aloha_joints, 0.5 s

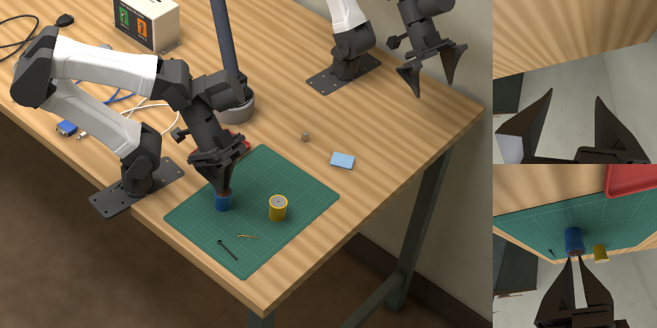R joints 50 -48 151 45 116 35, 209 -202 62, 64 8 -77, -13 99 -1, 14. L joints 0 -40 140 36 86 -21, 303 303 122, 70 -7 -71, 31 93 21, 75. Camera 1034 -907 1256, -51 47 -72, 65 76 5
[0.009, -0.700, 2.436, 0.631, 1.508, -0.368, 1.00, 0.880, -0.830, 2.636, 0.790, 2.028, 0.617, 0.19]

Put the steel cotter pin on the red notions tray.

[0.009, -0.700, 2.436, 0.631, 1.508, -0.368, 1.00, 0.880, -0.832, 2.646, 0.776, 2.014, 0.617, 0.19]
